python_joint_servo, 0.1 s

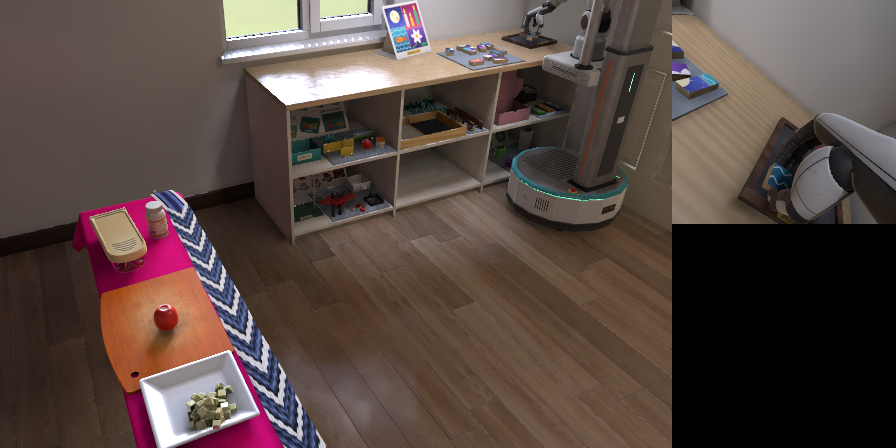R joints 20 10 129 61 19 -90, 567 -102 72, 0 0 -100, 100 9 0, 35, tips 21 38 177, 34 94 178, 9 95 178, -14 61 80, -31 60 72. Torso joints 486. Base. Camera -2009 2562 1005, 74 -39 -54, -46 -89 1
arm.servo_j([0.346, 0.176, 2.249, 1.069, 0.329, -1.573])
arm.gripper.move(0.035)
arm.move_thumb(0.021, 0.038, 0.177)
arm.move_index(0.034, 0.094, 0.178)
arm.move_middle(0.009, 0.095, 0.178)
arm.move_ring(-0.014, 0.061, 0.080)
arm.move_little(-0.031, 0.060, 0.072)
torso.move(0.486)
base.move(0.000, 0.000, 0.000)

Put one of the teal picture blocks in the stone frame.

arm.servo_j([0.346, 0.174, 2.253, 1.090, 0.324, -1.593])
arm.gripper.move(0.020)
arm.move_thumb(0.022, 0.049, 0.175)
arm.move_index(0.033, 0.089, 0.177)
arm.move_middle(0.008, 0.089, 0.176)
arm.move_ring(-0.014, 0.060, 0.080)
